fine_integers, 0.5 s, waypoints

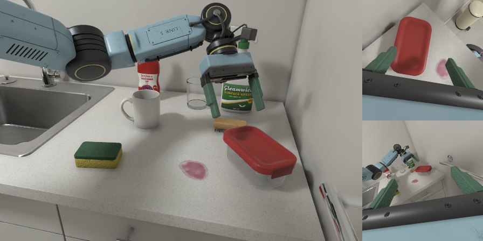R 367 -43 310, 39 92 -7, 91 -40 -11, 110. L 476 528 137, 36 -53 -77, -82 -57 0, 102. Camera 465 -27 375, -18 88 -45, 98 21 2
36715,-4350,30993,-15931,-9288,-13836,11000,47618,52789,13700,23801,-12539,8609,10204

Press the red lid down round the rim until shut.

36805,-4298,30936,-15947,-9283,-13828,11000,44127,50501,17351,23783,-12530,8637,11000
